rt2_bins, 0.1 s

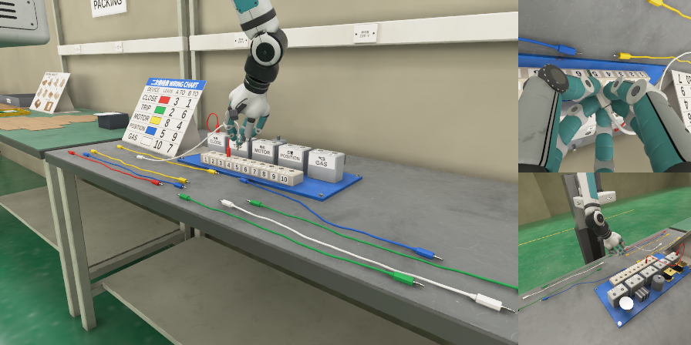R 595 -107 137, 17 49 -86, 55 67 49, 14, tips 0 -21 144, 11 -4 146, 8 9 145, -8 9 145, -10 -4 146. Camera -80 -672 302, 77 57 -29, 59 -80 2

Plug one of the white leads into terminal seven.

0 139 125 130 136 117 124 236 128 128 128 128 128 128 128 128 128 128 128 128 128 128 128
